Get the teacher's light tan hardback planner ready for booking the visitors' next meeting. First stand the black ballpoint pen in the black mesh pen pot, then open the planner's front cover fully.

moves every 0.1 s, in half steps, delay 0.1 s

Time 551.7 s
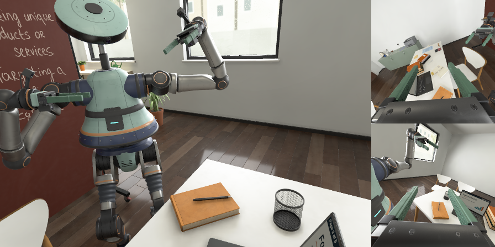C522 R414535425598507518519487403080e326593433 L489502446461529413418531548080e538550518

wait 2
L503504497
L506508490503500500500
L510514482504500501500
L515520476507498501500e502510486
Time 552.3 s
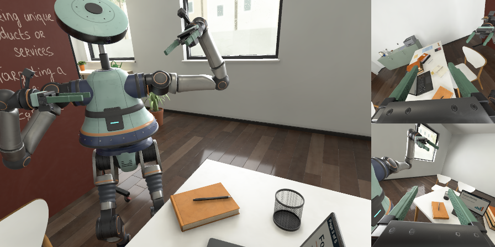C522 R414535425598507518519487403080e326593433 L490503445461530413418530548080e538550517

L519526469508498499500e501510483
L519532461510498501500e501514483
L520542457513498500500e500512482
L521550453514500499500e499516476
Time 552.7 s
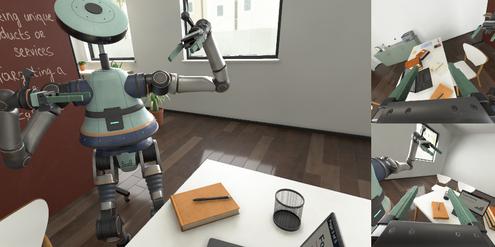C522 R414535425598507518519487403080e326593433 L494510437461535415417527549080e538552514

L520560449515500497500e499520473
L516568443517500496500e497516469
L513576441519500493500e497516469
L509586442521502491500e496516468
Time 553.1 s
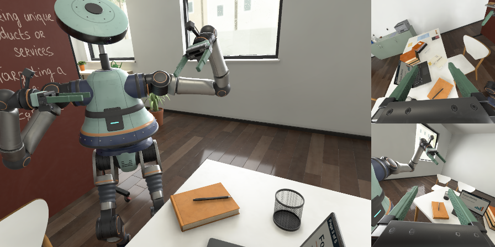C522 R414535425598507518519487403080e326593433 L498523426462547420418522552080e537556508

L502596442525504489500e495518462
L498602443524506486500
L491606448524508484500
L487612453527510481500e489514454
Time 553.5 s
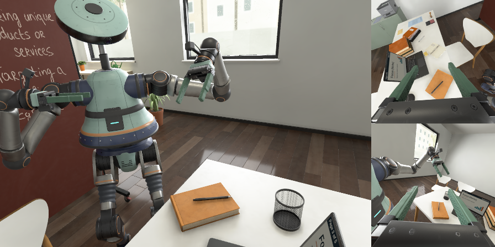C522 R414535425598507518519487403080e326593432 L499544413464563431422520559080e536559500

L483616457528512476500e489510457
L481618466527512473500e486510454
L478618474526514472500e485510456
L480616480526518469500e483508455
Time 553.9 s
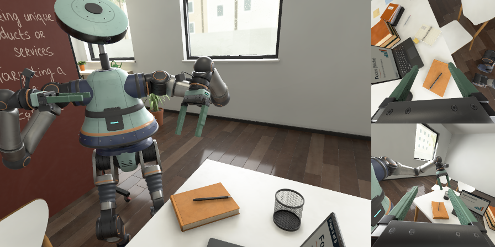C522 R414535425598507518519487403080e326593433 L494573404473583452433520571080e532563488

L482614487525518467500e483504457
L485608493524520465500e482502456
L490598499524520465500e482500459
L496592505522520464500e481498461
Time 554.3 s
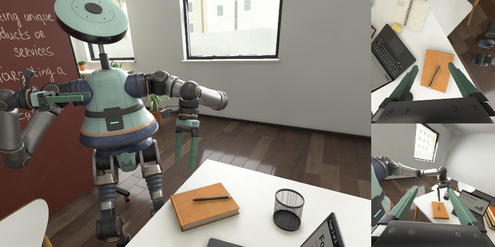C522 R414535425598507518519487403080e326593433 L491597402491595472449520584080e528563478

L502584507521522463500e481496463
L508574509518522463500e480498465
L511564509517520464500e482498469
L516554508515520466500e482494469
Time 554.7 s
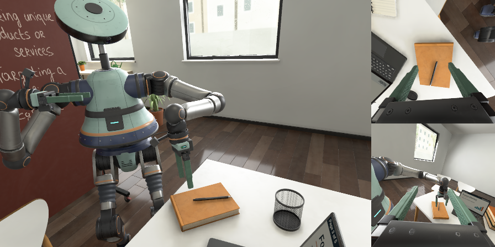C522 R414535425598507518519487403080e326593433 L493613403514598486468518593080e524563470

L520546507514520468500e483492473
L520538507513516469500e484494476
L520528507510514472500e485490477
L522522505508514475500e489492483
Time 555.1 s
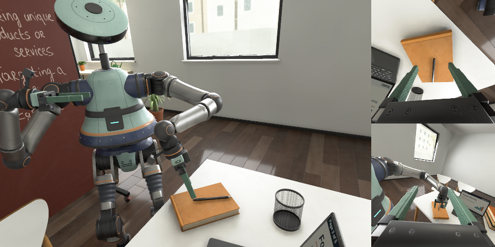C522 R414535425598507518519487403080e326593433 L497621405533594492483515597080e521562466

L520516501507512480500e490496487
L516514503507510482500e489496485
L512508502504508485500
L507504501502506491500
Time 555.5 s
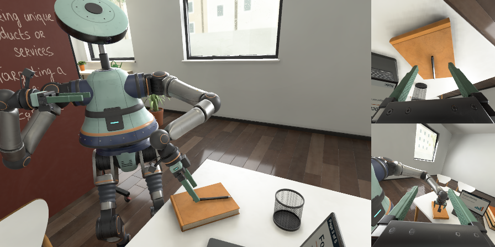C522 R414535425598507518519487403080e326593433 L501625405547588493494511599080e519560462

L504502501501502496500
hold
hold
L500500500500500500460
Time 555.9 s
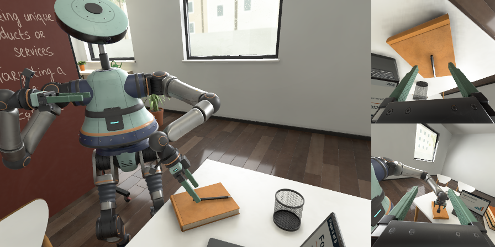C522 R414535425598507518519487403080e326593433 L502625405549587493495511599080e518560462

L501504498500500500460
L504506498500500500460
L507508498500500500460
L507508498500500500467
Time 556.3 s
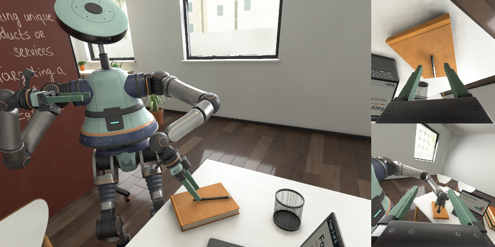C522 R414535425598507518519487403080e326593433 L502626405549587493495510599052e518560462

L507508498
L507508498
L507508498
L507508498
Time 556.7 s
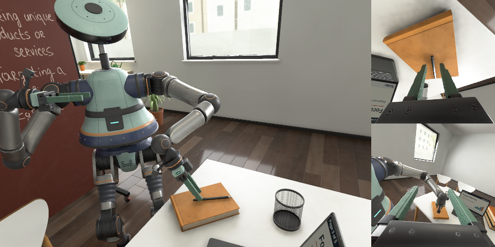C522 R414535425598507518519487403080e326593433 L504627405549587493495510599029e519561462

L504508498
L501508498
L500510500500500503500
L499510502
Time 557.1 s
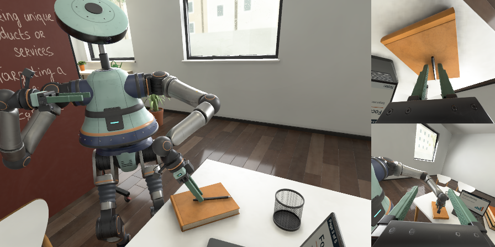C522 R414535425598507518519487403080e326593433 L505629404549587493495511599024e519562462

L500510500
L500510500
L500500500
hold
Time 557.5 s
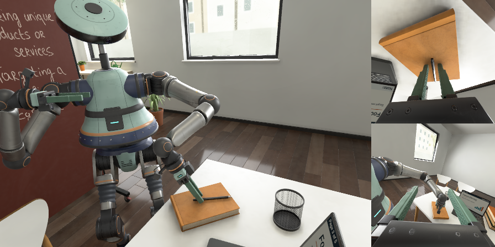C522 R414535425598507518519487403080e326593433 L505630405548587493495510599024e518562462

hold
hold
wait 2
L500500500500500500476
hold
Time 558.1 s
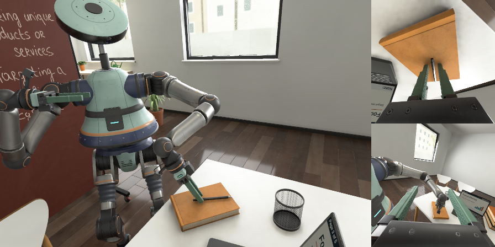C522 R414535425598507518519487403080e326593433 L505630405548587493495510599024e519562463

hold
hold
hold
hold
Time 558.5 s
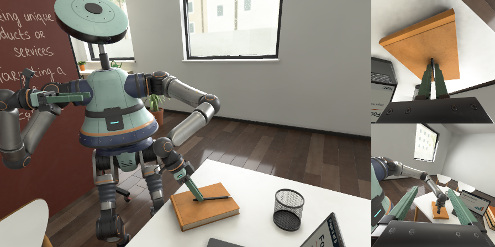C522 R414535425598507518519487403080e326593433 L505630405548587493495510599007e519562463

hold
hold
L501478498
L503454497498498499500
L513438487492490504500
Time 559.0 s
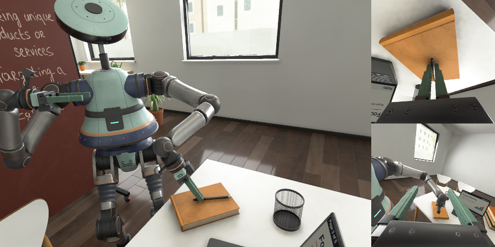C522 R414535425598507518519487403080e326593433 L505629404548587493495510599007e519561463

L524438478487480510500
L531448469484474513500
L533462467481474513500
L534466466480472512500
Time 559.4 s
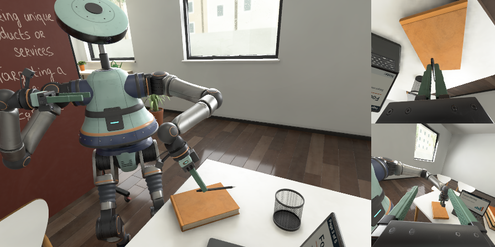C522 R414535425598507518519487403080e326593433 L510615399543590491479519596007e522556465

L535466464480472512500
L535466464480472515500
L535468467480472515500
L537470468478474513500
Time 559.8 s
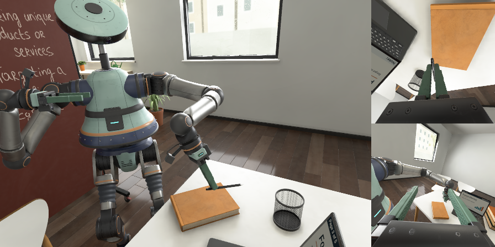C522 R414535425598507518519487403080e326593433 L517608392536592486457530585007e523554466

L538470470480474512500
L542468472481472513500
L540470474480472515500
L542472475478472513500
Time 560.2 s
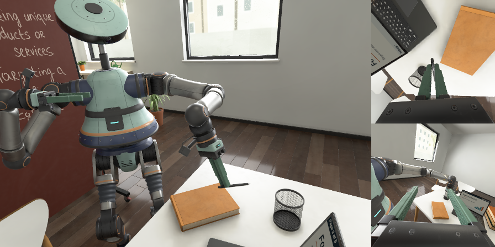C522 R414535425598507518519487403080e326593433 L525602386531593480440536572007e524552467

L543472476480472512500
L544472479481474513500
L545472480480474515500
L547474482478472513500
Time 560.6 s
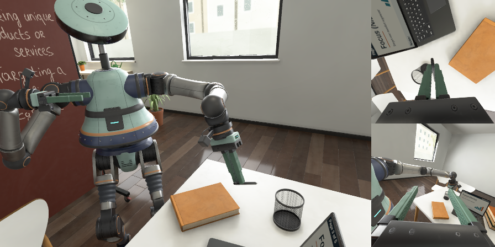C522 R414535425598507518519487403080e326593433 L534596381527592472423538552007e525551468

L545476483480472512500
L544478485481472513500
L546478486480472515500
L549480489478472513500
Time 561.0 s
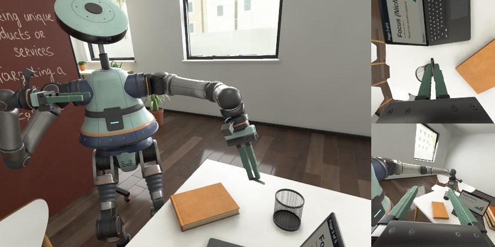C522 R414535425598507518519487403080e326593433 L545590377524590462410534525007e526550470

L549482491480472512500
L548486493481472513500
L546488494481474513500
L548488496478472513500
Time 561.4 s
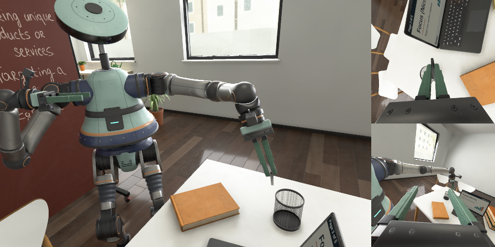C522 R414535425598507518519487403080e326593433 L554586376523586455404528504007e527550471

L549490497478472513500
L548492499481472513500
L548494501481472513500
L547492500480472515500
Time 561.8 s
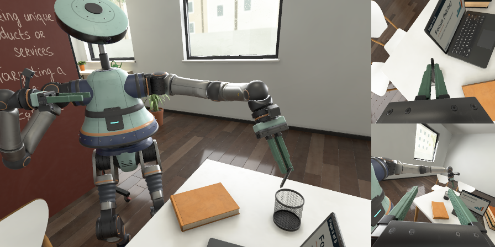C522 R414535425598507518519487403080e326593433 L565584375525581447403517480007e528551473

L547492500481474513500
L540494499484478510500
L530494499486482507500
L518498500492490504500
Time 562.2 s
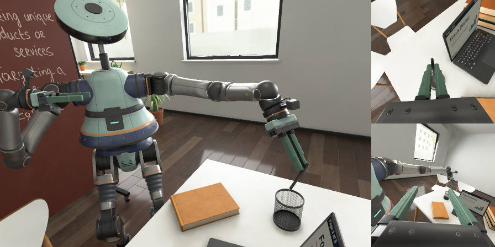C522 R414535425598507518519487403080e326593433 L575583375528576442408504461007e529551474

hold
L500500500
hold
hold
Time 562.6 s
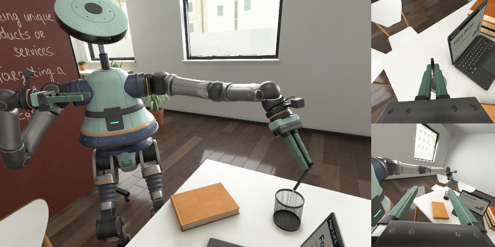C522 R414535425598507518519487403080e326593433 L577582375529574440410501456007e529552474

hold
L496524505502500501500
L492552509
L490578512
L487590515499500502500
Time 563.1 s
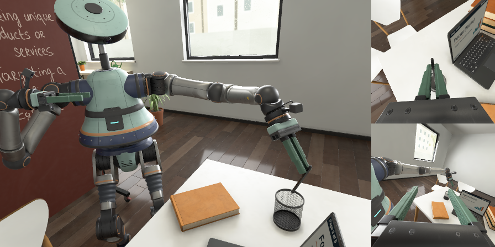C522 R414535425598507518519487403080e326593433 L576588376529575441410501456007e529554476

L486592517
L489580517500500503500
L491558511
L498532506500500500518
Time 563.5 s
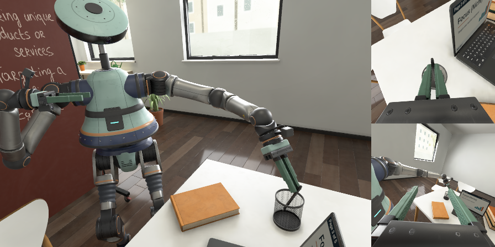C522 R414535425598507518519487403080e326593433 L574606379529575440410500456007e531561481

L499514502
hold
L500500500
hold
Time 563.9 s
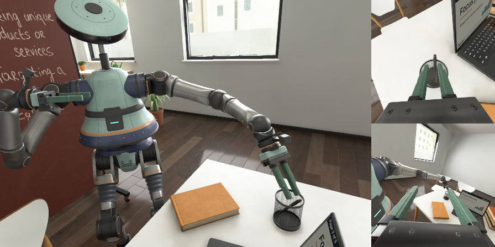C522 R414535425598507518519487403080e326593433 L573610380529575440410500456025e530563482

hold
L494482513500500500504
L485466527502500501509
L470460542499498507500
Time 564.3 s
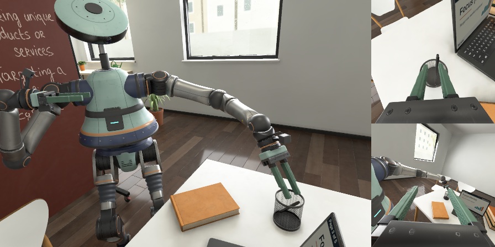C522 R414535425598507518519487403080e326593433 L572608382529575441410500456033e532561486

L452468554497494513500
L436490564496488523500
L425514565496484530503
L419526563494484532500
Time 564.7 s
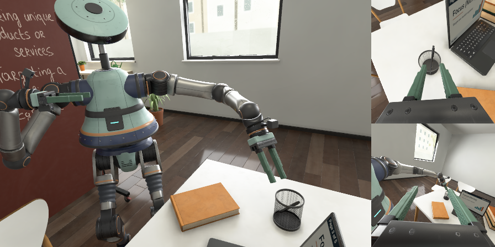C522 R414535425598507518519487403080e326593433 L563603392525576440413491452034e536558498

L420528561494484532500
L418530564495484535500
L418530564495484535503
L419528563495484535500
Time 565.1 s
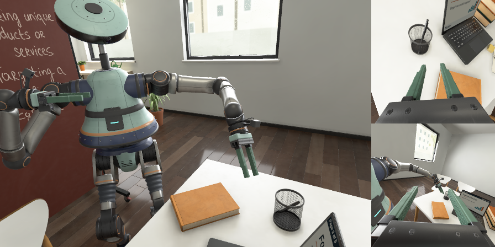C522 R414535425598507518519487403080e326593433 L546609405514578439424469443037e538554512

L419526563496484533500
L422528559496484533500
L421534557496484533500
L426540548494484532500
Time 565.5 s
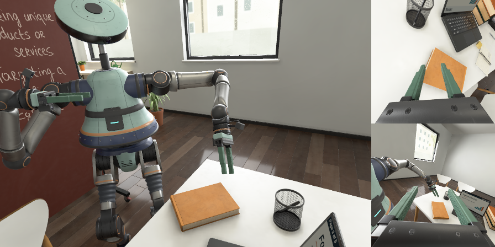C522 R414535425598507518519487403080e326593433 L527616420501577437444448436040e537544525

L434546539494486529500
L447546526496490523500
L462538518499492517500
L479522509499494510500
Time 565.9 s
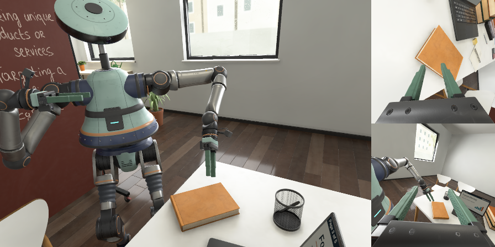C522 R414535425598507518519487403080e326593433 L515624427494575434459437434040e536544525

hold
hold
hold
L501506490
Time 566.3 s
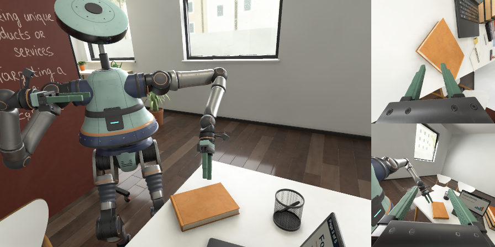C522 R414535425598507518519487403080e326593433 L512627428492574433464436433040e536545525

L503514481
L503518474
L503518474500498500500
L504512477
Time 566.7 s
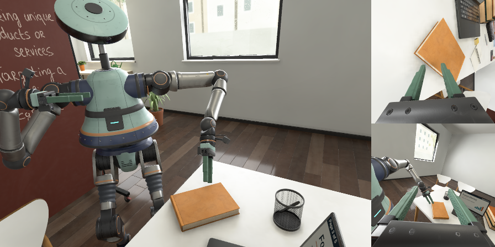C522 R414535425598507518519487403080e326593433 L513630425492574433463436433040e537549522

L504502483498500499500
L502488491498504496500
L501476496498510490500
L496462499497518485500
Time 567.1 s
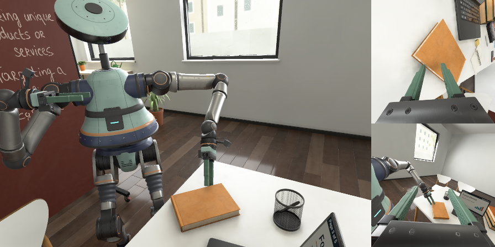C522 R414535425598507518519487403080e326593433 L513630421493574433463436433040e537551520

L493452499498524480500
L488448498498526477500
L484448497498526477500
L483456496500522482500
